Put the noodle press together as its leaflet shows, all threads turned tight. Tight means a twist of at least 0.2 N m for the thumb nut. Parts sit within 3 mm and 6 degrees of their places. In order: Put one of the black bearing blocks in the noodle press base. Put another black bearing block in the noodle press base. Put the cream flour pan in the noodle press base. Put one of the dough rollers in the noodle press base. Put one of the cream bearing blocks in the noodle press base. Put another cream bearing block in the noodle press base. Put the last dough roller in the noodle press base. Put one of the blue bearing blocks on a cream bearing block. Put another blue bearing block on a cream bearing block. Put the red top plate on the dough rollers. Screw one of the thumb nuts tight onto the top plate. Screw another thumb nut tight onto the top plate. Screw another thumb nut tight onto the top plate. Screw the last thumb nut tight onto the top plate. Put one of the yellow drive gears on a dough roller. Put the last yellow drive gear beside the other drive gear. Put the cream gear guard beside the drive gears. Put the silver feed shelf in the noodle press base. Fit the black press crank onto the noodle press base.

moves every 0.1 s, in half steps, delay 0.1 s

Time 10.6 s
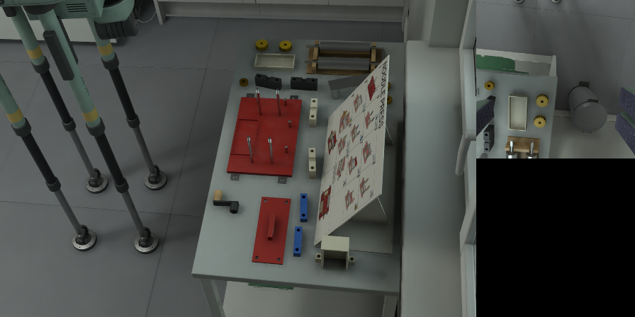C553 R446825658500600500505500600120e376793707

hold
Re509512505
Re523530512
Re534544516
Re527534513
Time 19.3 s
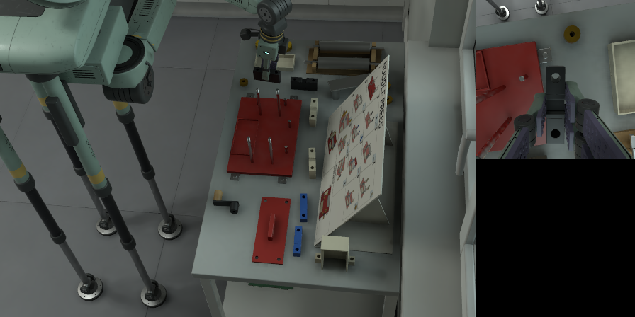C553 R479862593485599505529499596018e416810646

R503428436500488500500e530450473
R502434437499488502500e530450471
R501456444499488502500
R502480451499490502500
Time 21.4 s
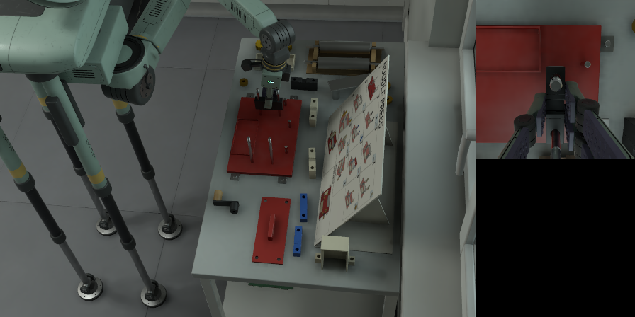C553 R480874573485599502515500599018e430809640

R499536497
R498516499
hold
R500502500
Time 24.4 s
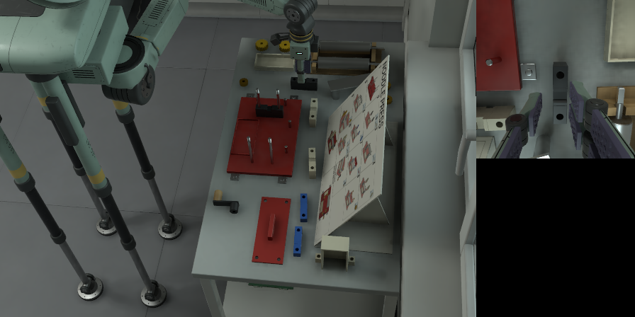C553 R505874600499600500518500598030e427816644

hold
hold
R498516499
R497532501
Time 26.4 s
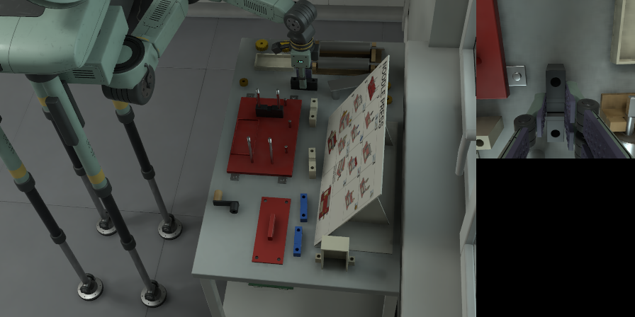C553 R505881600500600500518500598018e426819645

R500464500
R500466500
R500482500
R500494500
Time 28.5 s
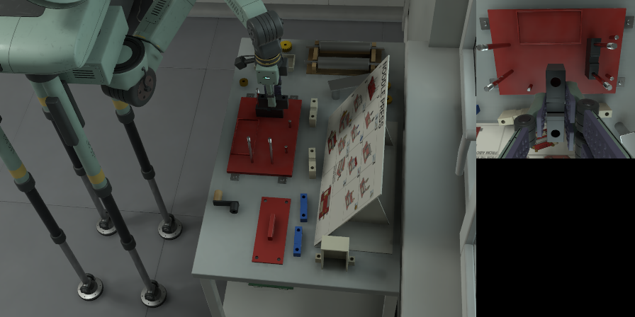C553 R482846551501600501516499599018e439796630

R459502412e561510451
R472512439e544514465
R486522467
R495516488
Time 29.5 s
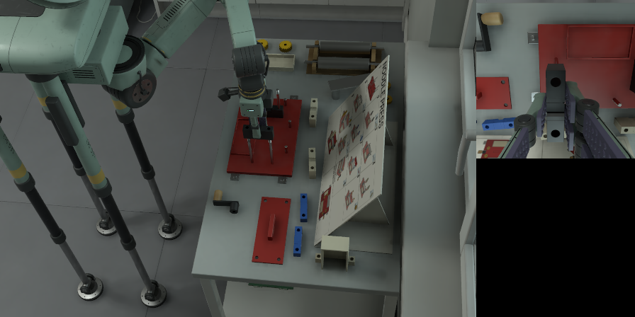C553 R473849531500600500515500599018e452797619

R500512500
R500520500
R500540500
R500558500
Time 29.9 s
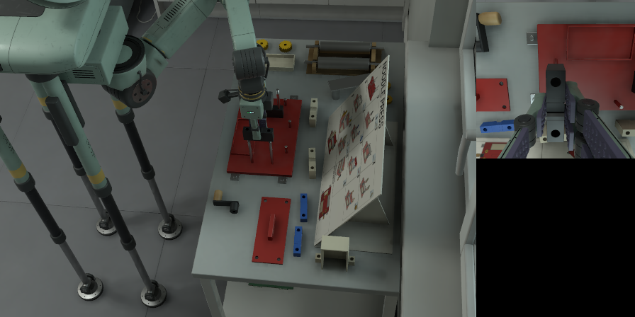C553 R473852531500600500515500599018e453798619

R500570500
R500570500499498497500
R498570499
R500568500
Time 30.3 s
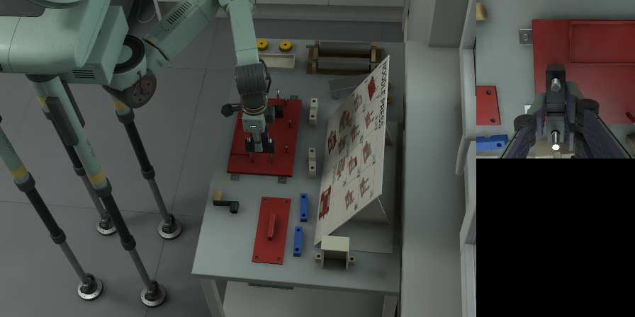C553 R473868531501600500515500599018e455806620

R500554500
R500536500
R498516499
R500504500
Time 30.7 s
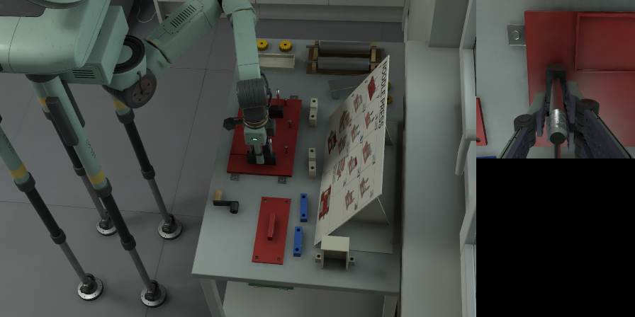C553 R473878531501600500515500599018e456810620

hold
hold
R500502500500500500512
hold
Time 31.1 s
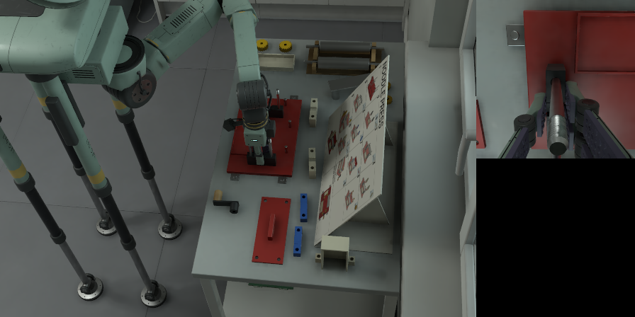C553 R472878531501600500515500599018e456810620

hold
hold
hold
hold
R500486500
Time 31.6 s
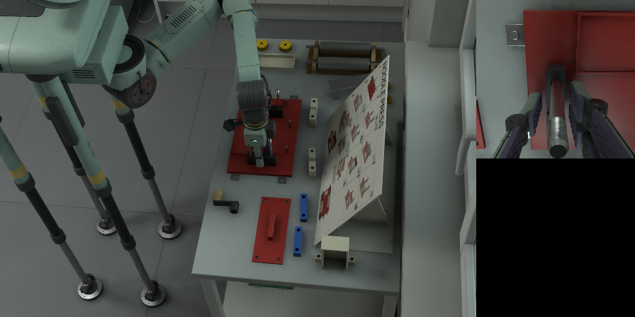C553 R472879531501600500515500599030e456810620

R500464500
R500438500
R500414500
R502406505500496500500
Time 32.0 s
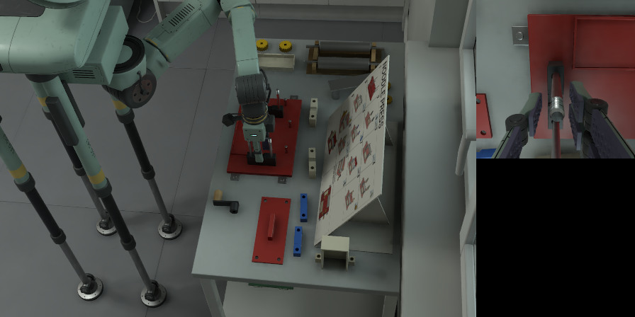C553 R472869531501600500515500599030e454804620

R502414513500488500500e475456504
R505434532501470503506e463460518
R510460560501444503500e448476538
R515480581500422500511e436494554
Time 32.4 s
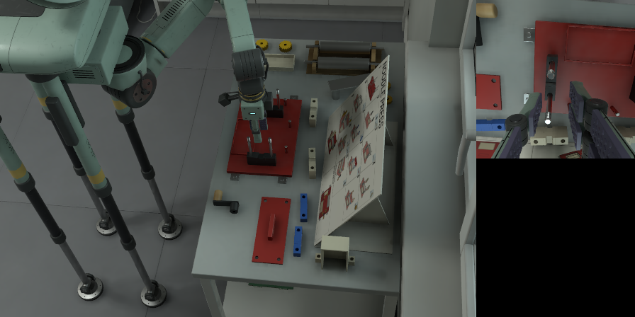C553 R473852536500600500498500600032e446797624

R515492590500414500500
R514498592500412500506e435514553
R515500594500410500500e436522550
R516500593500412500508e433506539
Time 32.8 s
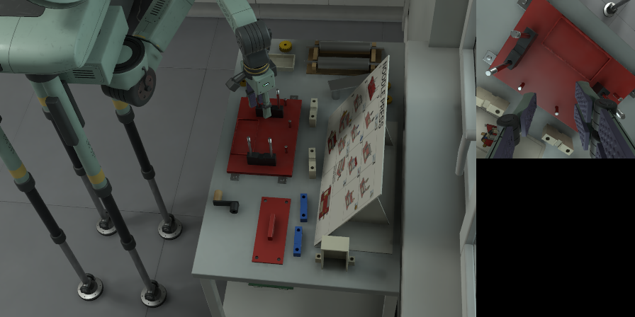C553 R476850556501600500438501578047e431799636

R516500595502410501500e425484530
R515502590502412501507
R515506590500414500500e440500522
R515518590500414500504e452524526
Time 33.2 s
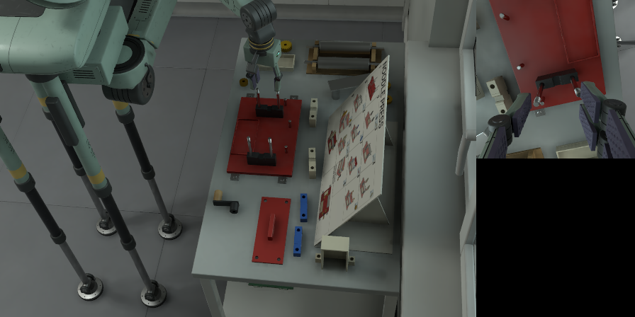C553 R479850574500600500405500531055e420797641

R514538587500418500500e458526523
R515554586502418501500
R515558586503416499503
R513558589503416499505
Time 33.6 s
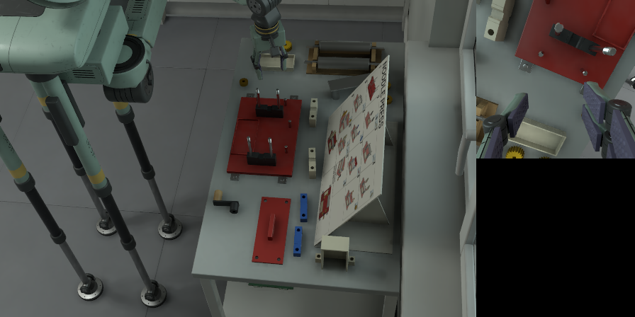C553 R483859596500600499409499459060e407802646

R514556587500418500500
R514558587500416500500
R515556586501416498500
R512548577501426498504
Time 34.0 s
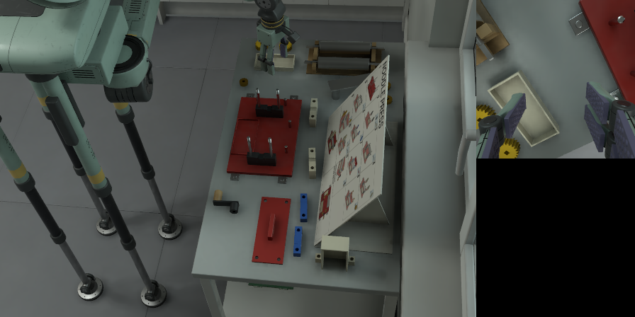C553 R486870612499600499444499417064e403804648

R510538560503444499500
R507522533503468499500
R502510513501486498500
hold
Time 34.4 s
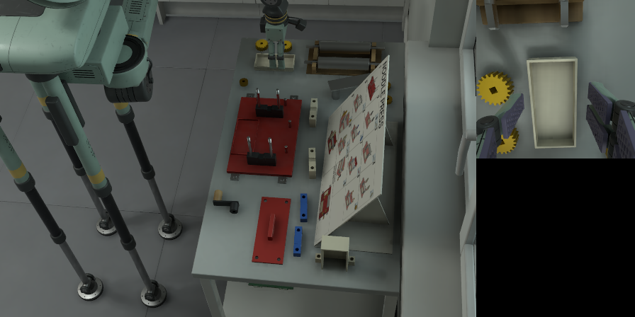C553 R488879625500600500483500401068e401806649

hold
hold
R498510499
R498520499
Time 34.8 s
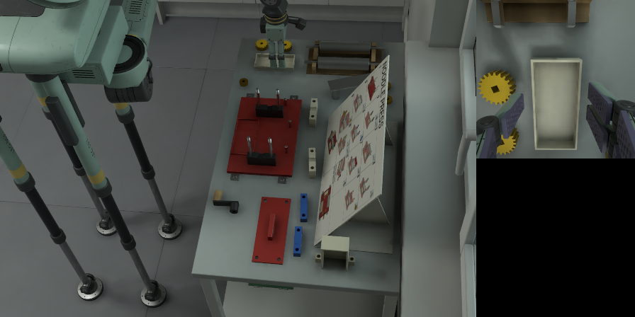C553 R488879626500600500485500401068e401806649

R498524499
R498520499
R500512500
hold
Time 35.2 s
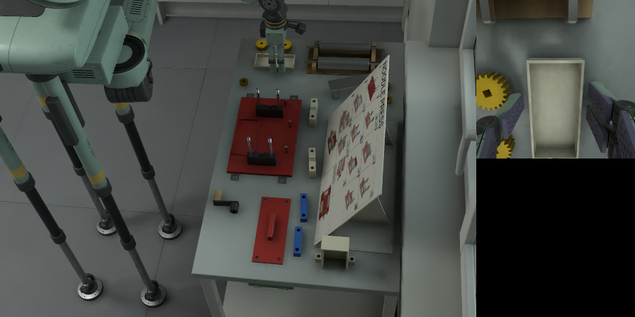C553 R487884626500600500485500401068e401808649

hold
R500500500500500500477
hold
hold
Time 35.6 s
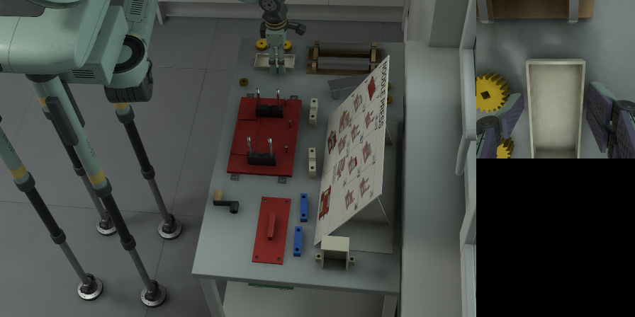C553 R487884626501600500485500401064e401808649

hold
hold
hold
hold
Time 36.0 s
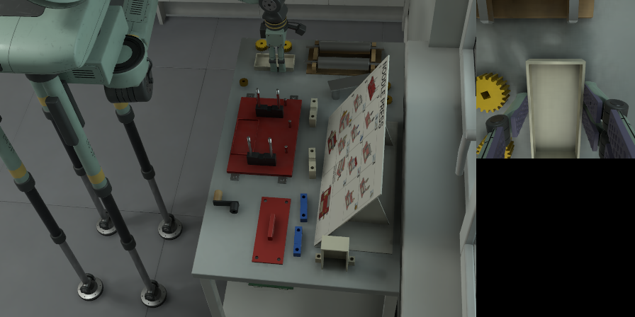C553 R487884626500600500485500401055e401808649

hold
R500496500
R500484500
R500470500
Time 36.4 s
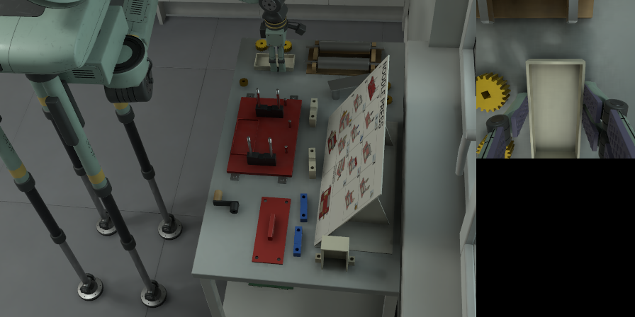C553 R487883626500600500485500401055e401808649

R500466500
R500470500
R500480500
hold
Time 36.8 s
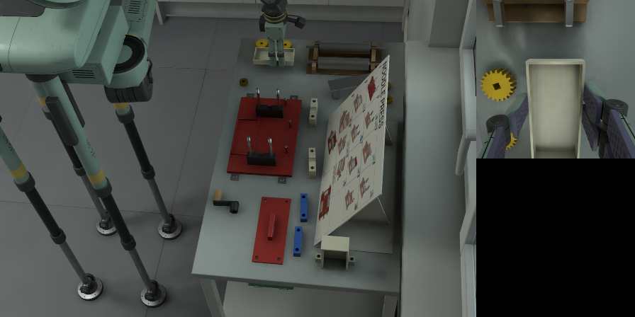C553 R487877625501600500485500401055e400805649

hold
hold
R494490485500508500500
R489476469500518500500
R483462452502528501500
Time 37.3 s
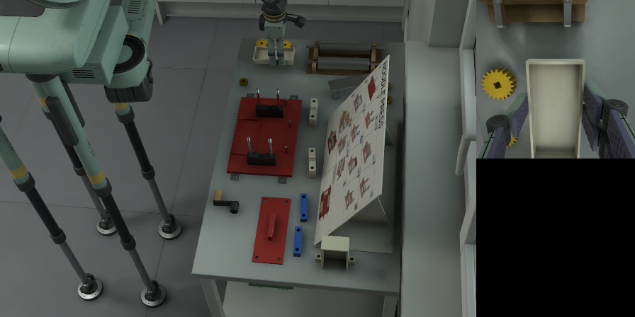C553 R487875623501600500481500402055e400803648

R479456443499534502500
R477454437499538502500
R478452436499538502500e504502500
R478452436499538502500e510522507
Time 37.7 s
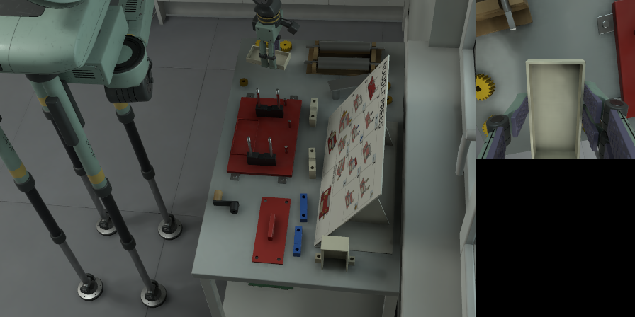C553 R483867613500600500459501409055e399800647

R477452437499540502500e514512503
R477452437499538502500
R478452436500538500500
R478456436500538500500
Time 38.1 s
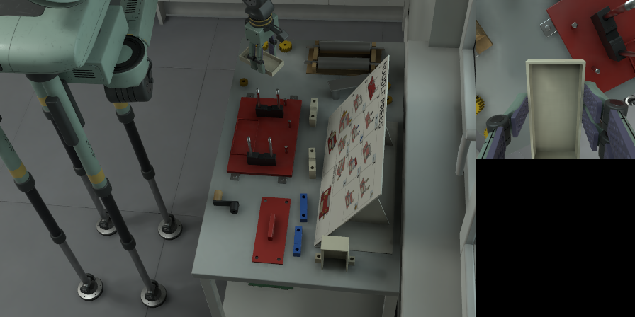C553 R477855597500600501432501427055e403800647

R477462437499538502500
R479478438499538502500
R478492436499538502500
R477500437499536502500
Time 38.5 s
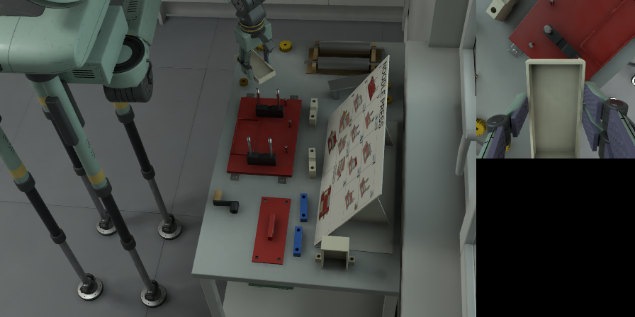C553 R472848583500600501414501450055e409798645

R477500437497538501500
R477500437498538499500
R477500437500538500500
R477500437499538502500
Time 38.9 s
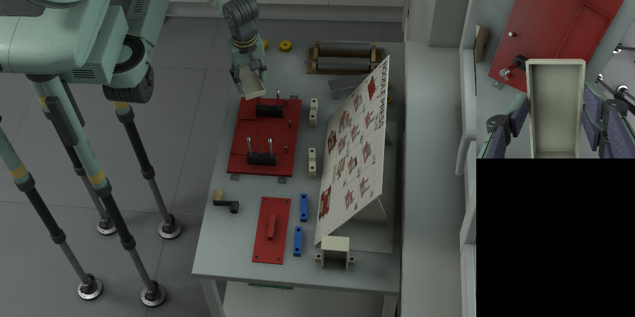C553 R467848569501600500403501476055e417798642

R478500436499538502500
R481504442500534500500
R483514452500530500500
R487544466497522501500
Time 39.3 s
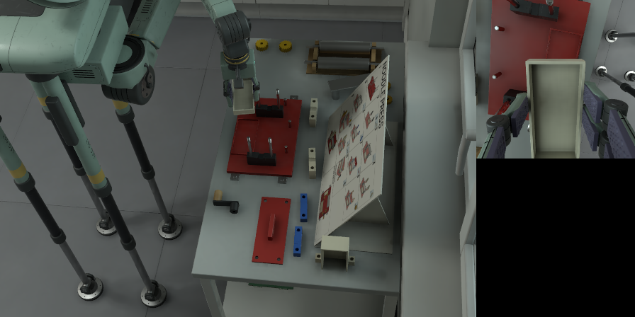C553 R463849556500600501400500503055e428798638

R492576477497514501500
R496598486498508499500
R497600489500506500500
R498584492500504500500
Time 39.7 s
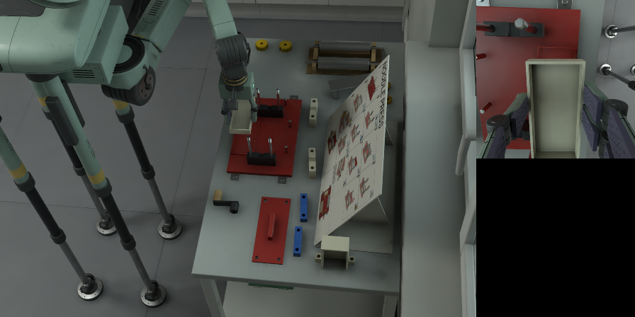C553 R461863552500600500401500513055e432804638

R497558496499502497500
R498532499
hold
hold
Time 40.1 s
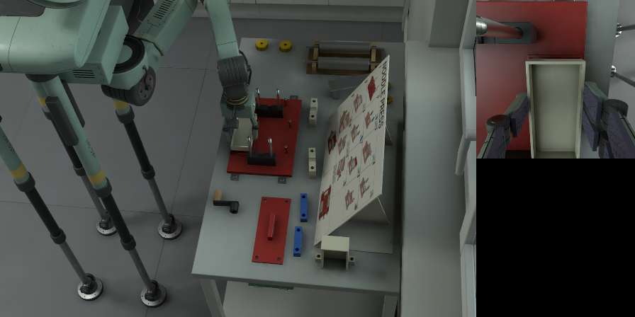C553 R461877551500600500401500515055e436809637

hold
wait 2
R499504502
R501508503
R500510500499500502500
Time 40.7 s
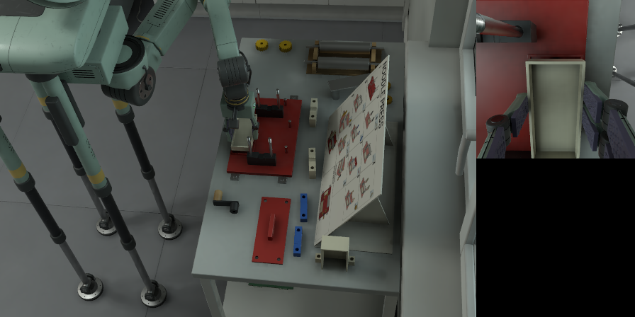C553 R461878551500600500401500515055e435810638

R500512500
R500514500
R500514500
hold
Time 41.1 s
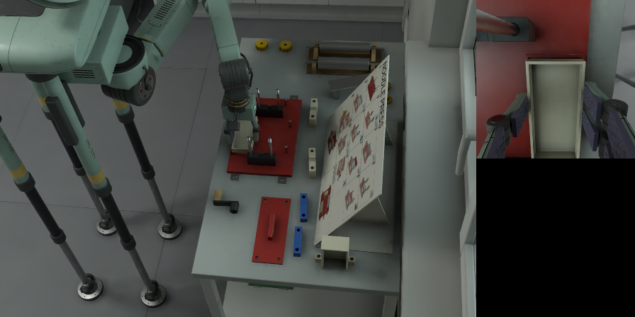C553 R461881551500600500401500515055e436811638

hold
hold
R500500500500500500513
hold
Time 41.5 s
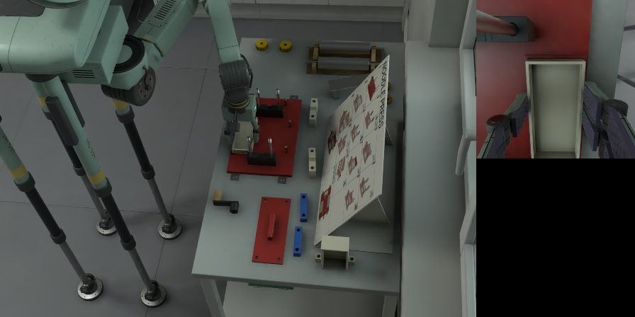C553 R461881551500600500401500515057e436811638

hold
hold
hold
hold
R500488500
